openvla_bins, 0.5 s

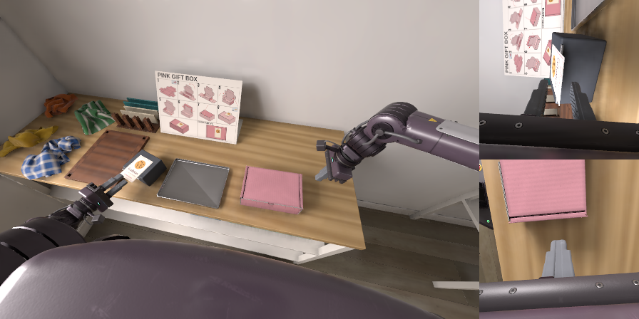R 286 64 619, -21 53 82, 17 -81 56, 0. L -471 82 691, 48 -60 64, -9 69 72, 30. Base. Head 12 55. Camera 1555, 0 -57 -82

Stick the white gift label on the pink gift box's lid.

128 128 128 128 128 128 0 136 122 133 128 128 128 70 128 128 128 128 128
